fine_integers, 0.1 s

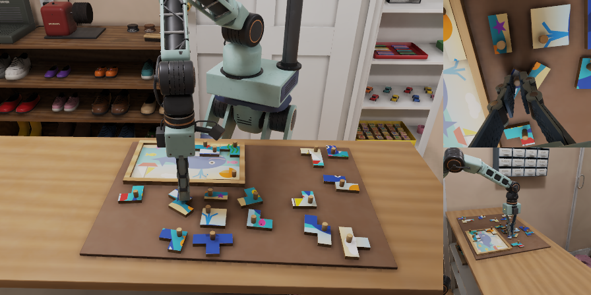R 610 109 43, 1 0 -100, 86 51 1, 10. Base. Camera 1217 507 618, -76 -37 -54, -44 90 0
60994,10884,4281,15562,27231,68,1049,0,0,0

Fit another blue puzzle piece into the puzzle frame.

60994,10885,4381,15563,27240,57,32,-2,1,0
